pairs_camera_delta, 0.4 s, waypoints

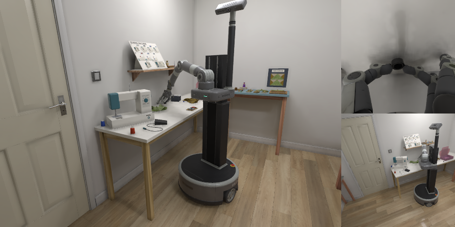R -76 -141 2384, -30 82 49, -66 19 -73, 24, tips 0 -26 158, 30 110 168, 0 22 160, -30 102 173. Base. Camera 533, -3 -96 -27

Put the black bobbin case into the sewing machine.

position x=+2 y=-46 z=-85 rotation rx=-0.1 ry=-0.9 rz=-0.5 grip=-15 thumb thumb_x=+0 thumb_y=+2 thumb_z=-1 index index_x=+0 index_y=-3 index_z=+2 middle middle_x=+0 middle_y=-5 middle_z=-2 ring ring_x=+0 ring_y=-2 ring_z=+1 | base forward=+0 left=+0 turn_left=+0.0
